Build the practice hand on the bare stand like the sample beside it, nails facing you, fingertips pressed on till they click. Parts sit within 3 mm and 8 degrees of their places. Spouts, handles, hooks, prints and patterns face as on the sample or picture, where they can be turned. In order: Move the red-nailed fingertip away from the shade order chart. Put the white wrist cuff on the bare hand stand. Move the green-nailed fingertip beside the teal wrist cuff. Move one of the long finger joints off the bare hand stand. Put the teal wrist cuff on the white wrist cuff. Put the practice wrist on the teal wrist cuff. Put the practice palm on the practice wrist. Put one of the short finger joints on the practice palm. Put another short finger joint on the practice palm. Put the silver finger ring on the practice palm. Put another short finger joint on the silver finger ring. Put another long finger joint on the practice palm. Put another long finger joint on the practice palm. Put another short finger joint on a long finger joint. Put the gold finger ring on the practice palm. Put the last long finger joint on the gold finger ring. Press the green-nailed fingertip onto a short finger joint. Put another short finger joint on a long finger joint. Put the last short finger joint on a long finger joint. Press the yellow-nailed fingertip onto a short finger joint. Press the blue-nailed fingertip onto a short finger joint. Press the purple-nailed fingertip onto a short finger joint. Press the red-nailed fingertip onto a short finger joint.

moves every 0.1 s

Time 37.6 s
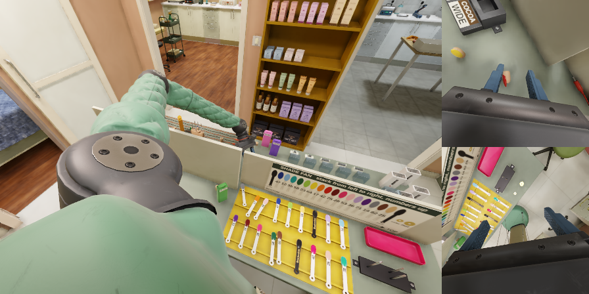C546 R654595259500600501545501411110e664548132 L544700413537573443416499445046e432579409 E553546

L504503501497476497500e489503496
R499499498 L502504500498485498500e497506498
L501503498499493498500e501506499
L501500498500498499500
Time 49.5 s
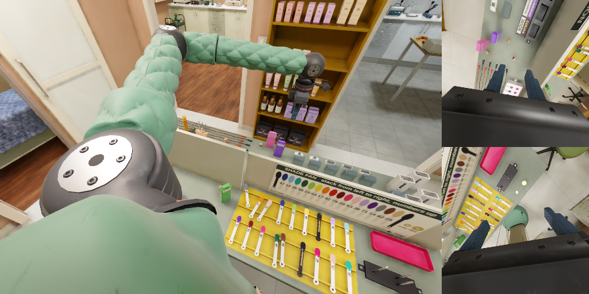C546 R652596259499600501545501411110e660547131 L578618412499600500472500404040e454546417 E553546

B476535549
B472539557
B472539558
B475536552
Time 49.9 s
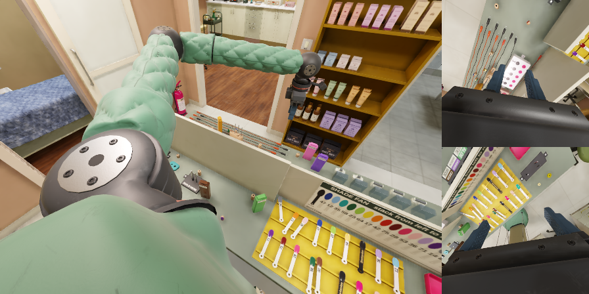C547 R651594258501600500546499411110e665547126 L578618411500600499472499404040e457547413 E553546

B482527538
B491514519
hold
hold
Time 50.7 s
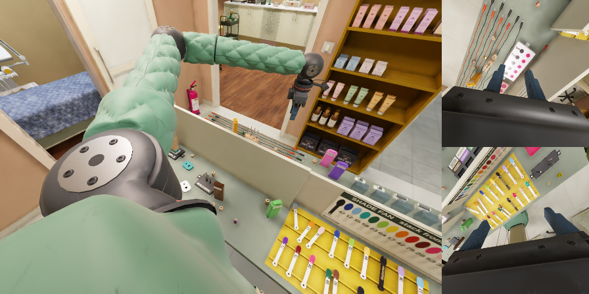C546 R652595259500600500546500411110e662547132 L578618412500600500472500404040e451547415 E553546

hold
hold
hold
R504501496 L504498496 B500500500
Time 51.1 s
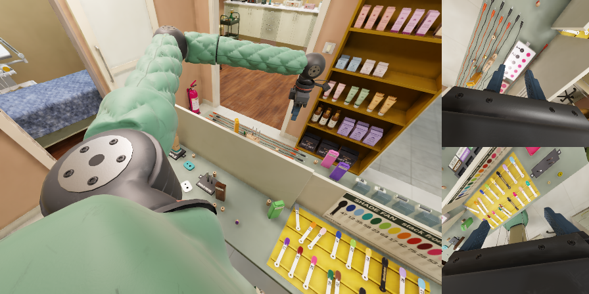C546 R654595258500600500545500411110e664547131 L580618411500600500472500404040e454546415 E553546

L500498498 B500505506
B500515517
B500526530
B500537541
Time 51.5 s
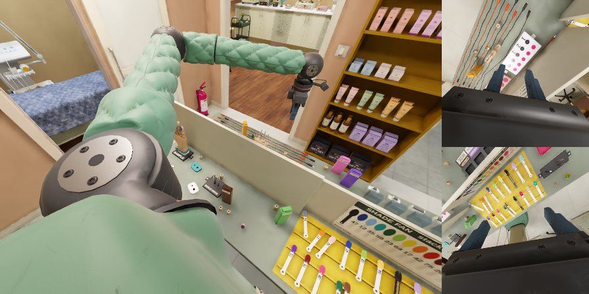C546 R652596259499600501545501411110e661547136 L578617413499600501472500404040e450547418 E553546

B500544549
B500547553
B499547554
B499541547
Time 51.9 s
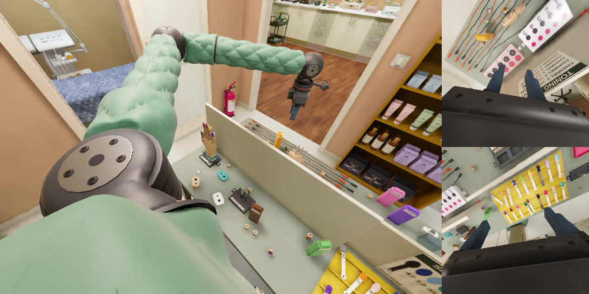C547 R653595257500600499546499411110e664547125 L579619410500600499472499404040e458546411 E553546

B500533538
B500523528
B500510513
hold
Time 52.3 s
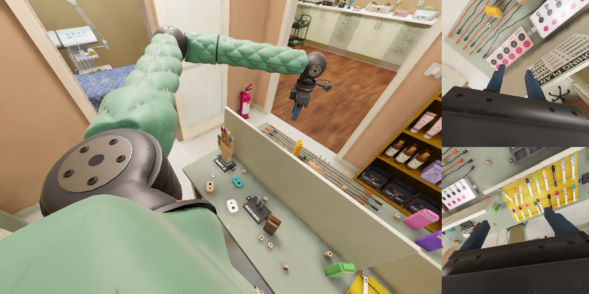C547 R654594256500600500545500411110e665547127 L581618409500600500472500404040e456546413 E553546

hold
hold
hold
hold
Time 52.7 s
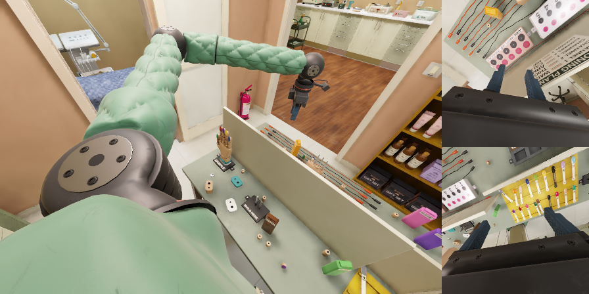C546 R653595258500600500546500411110e662547133 L579618412499600500472500404040e452547416 E553546

hold
hold
hold
hold
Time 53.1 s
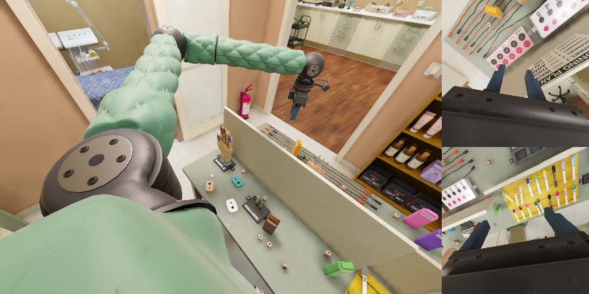C547 R653595258500600500545500411110e664547131 L580618411500600500472500404040e454546414 E553546

R493500502500504500476 L501498498500500500488
R484499509500508500500
R471498518500513500500
R461498525500518500500 L498499500501500500500
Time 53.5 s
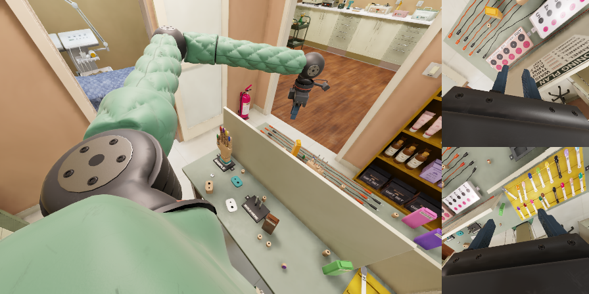C546 R644595264500600500531500405086e665547138 L579618412500600500472500404028e453547415 E553546

R454498529500521500500e514496547
R453498530500522500500e514495549
R452498530500523500500e513498553
R451499530501523500500e511499556
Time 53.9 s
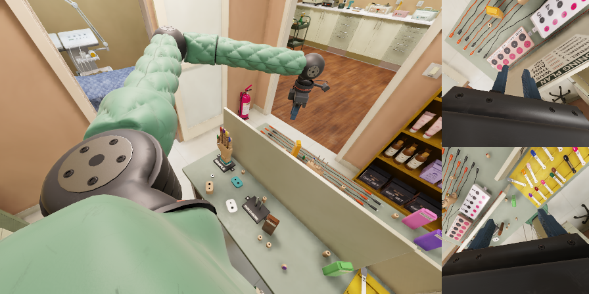C546 R627595275500600500503500400086e671545157 L580618411500600500472500404028e453547415 E553546

R453500529501523501500e507498558
R453498529501523501500
R453499528500523500500
R452498529500523500500
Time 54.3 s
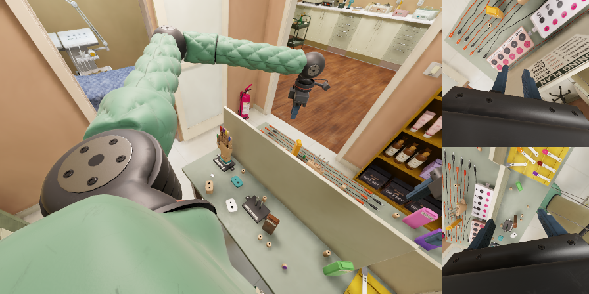C547 R604594290501600500465500406086e673542182 L579617411500600500472500404028e453546414 E553546

R452499530500524501500e497496563
R452501529501523501500
R453503528501523500500
R453505528500523500500
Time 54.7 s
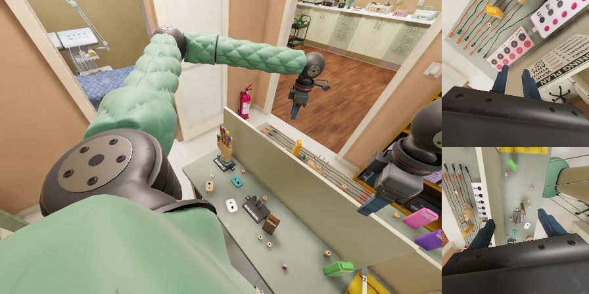C547 R584596303500600500435500424086e671540209 L580618411500600500472500404028e453546414 E553546

R454507528500523500500
R453509529501524500500e482502560 L501498498
R453512529501524500500 L508498500500498500500
R455514528501523501500 L518499504500496500500
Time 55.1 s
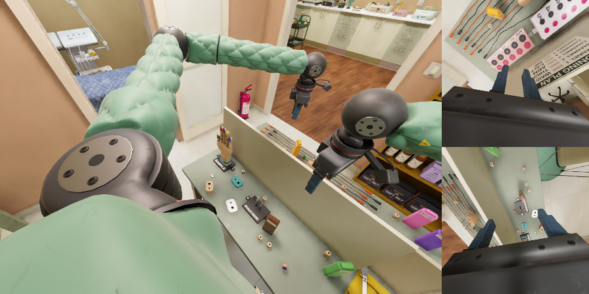C547 R564601316500600500413500451086e663540235 L582618411500600500474500403028e455546414 E553546

R456519526500523501500 L531501508500493501500
R458521526501523500500 L542503511501491502500
R459525526501523500500 L549507513501489502500e561502498
R461528524501523500500e472520544 L549511514501489502500
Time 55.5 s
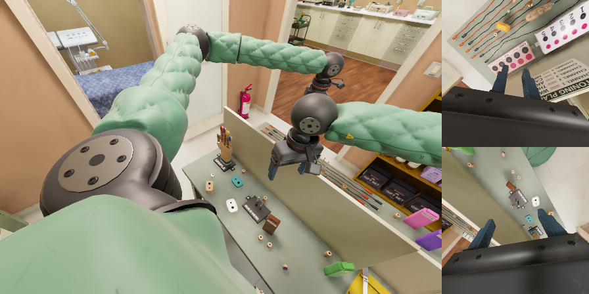C547 R546610328500600500401500483086e652545256 L600620417497600500488500401028e473545414 E553546

R461532523501523500500e472521541 L548516514501489502500e561511493
R462534522501523500500 L546521513501488501500e560518491
R465541519500523501500 L539533511501488501500
R469540518500523500500 L536533510501489501500
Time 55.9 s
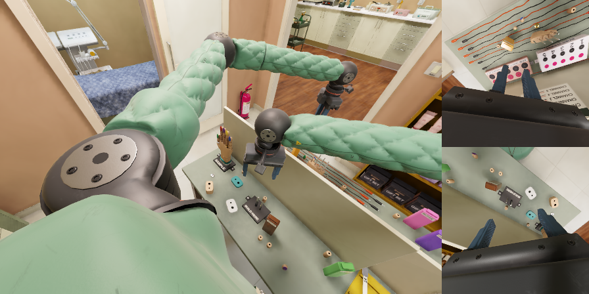C547 R532625336500600500401500514086e639555273 L617630422494600500503500400028e495550410 E553546

R473545516501523500500 L530542508500489502500
R476546514501523500500 L525546506500488501500e546529484
R479548511501523500500 L519549504501488501500
R481549509501523500500 L514550503501489501500
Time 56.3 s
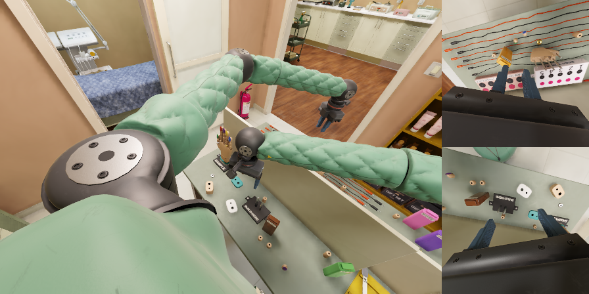C547 R520649344500600500414500551086e628570281 L629653426491600498522500402028e511561405 E553546

R483552508501523500500 L507554501500488502500
R486553508500523500500 L504554500500488502500e532537481
R489553506500523500500 L501553499500489501500e528536481
R491553504501523500500 L500552499500489501500e527538479
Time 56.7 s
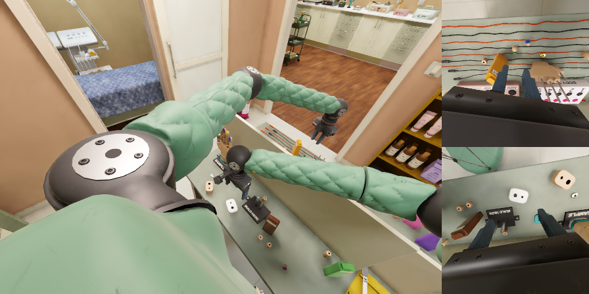C547 R515672347500600499436501577086e619587284 L631677426489599495538500408028e521574399 E553546

R494553503501522500500 L499549498500489502500e527538477
R495555501501523500500 L499546497500490502500e528538475
R497550500501521500500 L499533498e522530478
R498544499501518500500 L499520498500498500500e519522482
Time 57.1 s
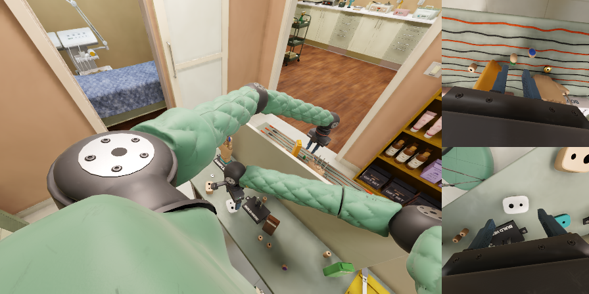C547 R513696349500600500464500593086e613604281 L631695426487599493549500413028e527586394 E553546

R498533499500512500500 L499508499
R499521499500505500500
R500510499
L499498498
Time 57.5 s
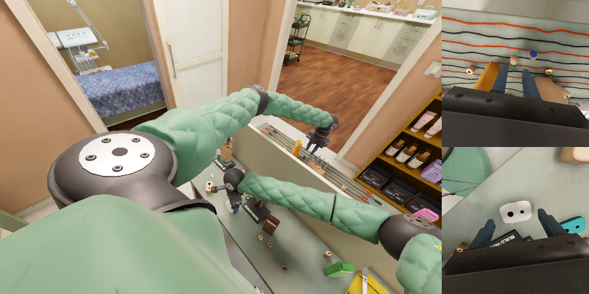C547 R513704349500600500472500596086e610611279 L631696426487599493549500413028e528587393 E553546

R500498499501500500500
R500498499
hold
hold
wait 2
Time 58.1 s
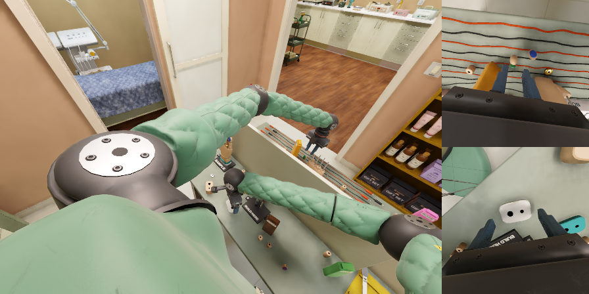C547 R513704349500600500472500596086e611611279 L631696426487599493549500413028e528587393 E553546

R500498499
hold
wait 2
R499507499
R499515499499501500500
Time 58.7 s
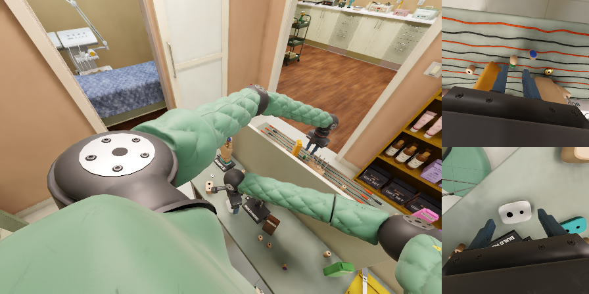C547 R513705349500600500472500596086e610612279 L631696426487599493549500413028e528587393 E553546

R499517499
R499514499
R499508498
hold
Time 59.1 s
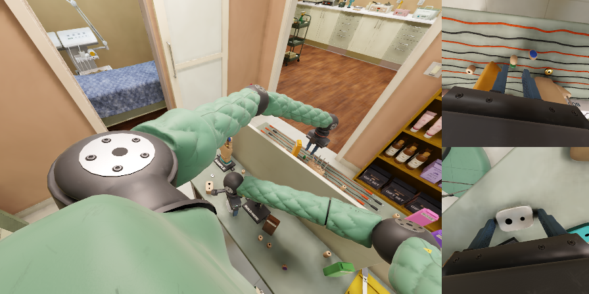C547 R513712349500600499472501596086e608616278 L631696426487599493549500413028e528587393 E553546

hold
hold
R500499499501500500460
R500499499501500500460
R500498499500500500460
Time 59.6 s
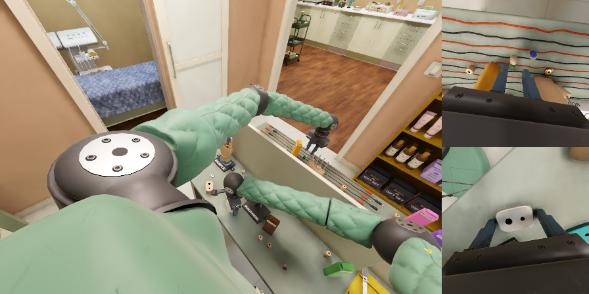C547 R513712349500600500473500596073e608616278 L631696426487599493549500413028e528587393 E553546

R500498499500500500460
R500498499500500500490
R499499498500500500490
R499498498500500500490
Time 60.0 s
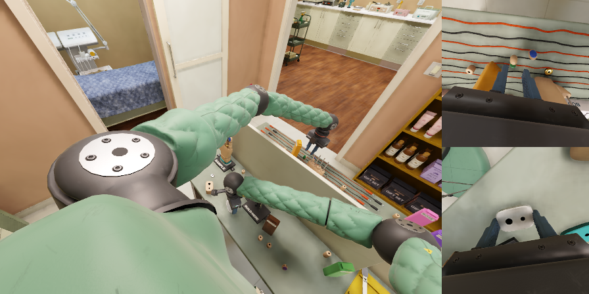C547 R513712349500600500473500596065e608616278 L631696426487599493549500413028e528587393 E553546

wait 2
R500499499
R500494499
R500485499
R500478499500492500500
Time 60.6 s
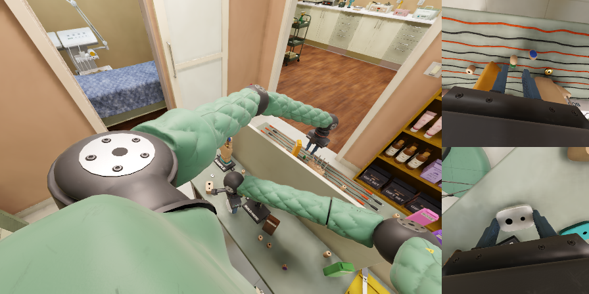C547 R513709349500600500473500596065e609615278 L631696426487599493549500413028e528587393 E553546

R500476498500478500500e505478510
R500477498500468500500e505472513
R501478499500465500500e505471512
R502478499500464500500
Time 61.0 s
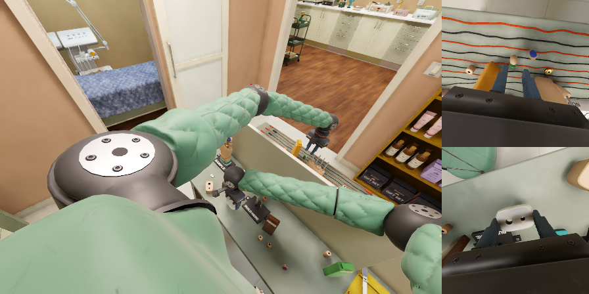C547 R513700349500600500436500577065e611603283 L631696426487599493549500413028e528587393 E553546

R503477499500464500500
R504478498500464500500
R505478498500463500500
R506479498500464500500
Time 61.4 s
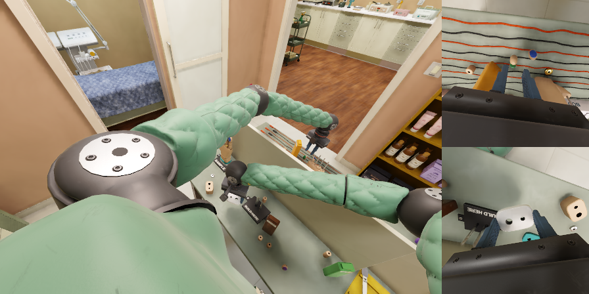C547 R515691349500600500406500533065e614591286 L631697426487599493549500413028e528587393 E553546

R507479498500464501500
R508479498500464501500
R510481498500464500500e507476502
R513482497500464500500e508475501
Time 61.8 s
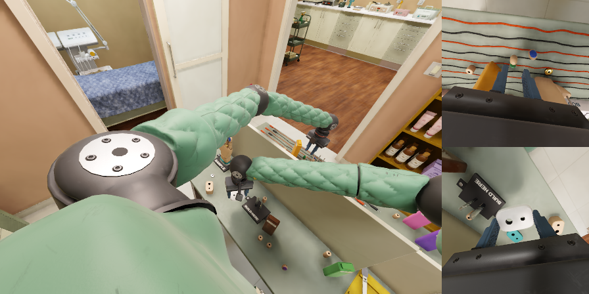C547 R518684349499600500401499486065e617580288 L631697426487599493549500413028e528587393 E553546

R514483497500464500500
R516485497500464500500
R517487497500464500500
R518489497500464500500
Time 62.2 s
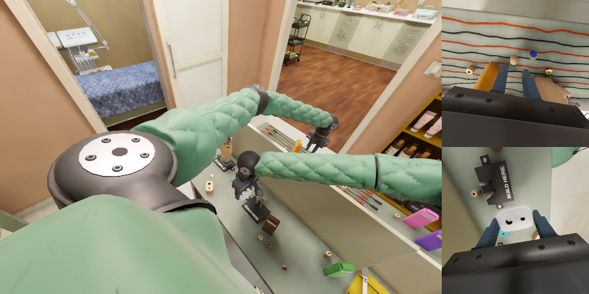C547 R525677348500600500427500432065e622569287 L631696426487599493549500413028e528587393 E553546

R519491497500464500500
R520493497500464500500
R520496497500464500500e510488493
R520498497500464500500
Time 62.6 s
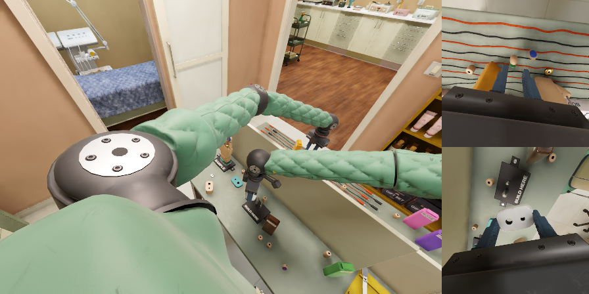C547 R534675347500600500472499404065e626562284 L631696426487599493549500413028e527587393 E553546

R520499496500464500500
R519502497500464500500
R518506497500464500500
R513511497500464500500
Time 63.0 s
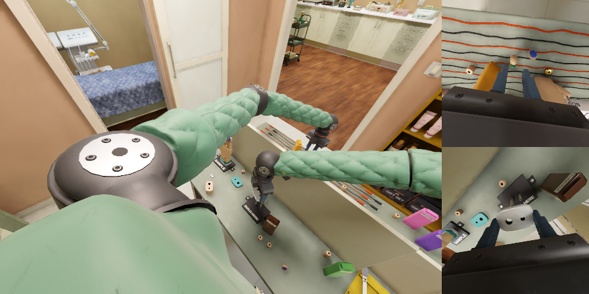C547 R542676347500600499525499403065e629559281 L631697426487599493549500413028e527587393 E553546

R508515497501464500500e499507500
R504518498501472500500e497509502
R501517499500487500500
R500513499500496500500
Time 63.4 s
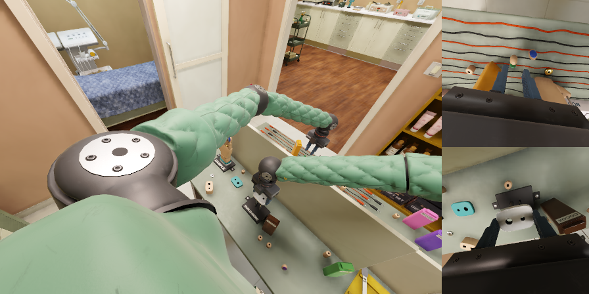C547 R544684346500600500560500420065e629561282 L631697426487599493549500413028e527587393 E553546

hold
R500499498
hold
R499498498
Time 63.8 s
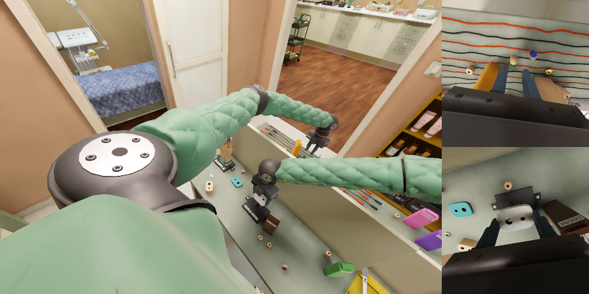C547 R545686346500600500560500420065e629562282 L631696426487599493549500413028e527587393 E553546

hold
R499499499 L499499499
R500503499 L496504499
R500506499 L494510499501500499500
